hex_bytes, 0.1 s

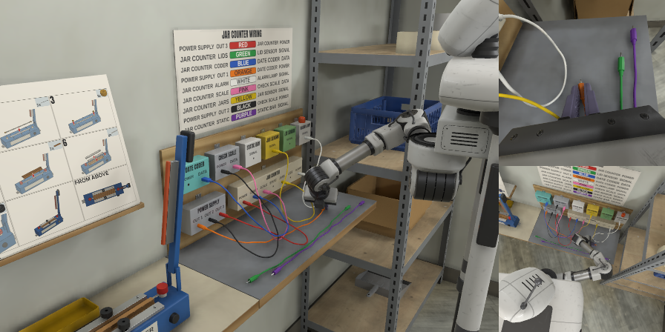R 268 635 1432, 24 72 65, 94 -1 -34, 10. Base. Camera 654, 0 32 95, 100 1 0

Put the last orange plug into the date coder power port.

8127F970D84D7D8798FFF800800800
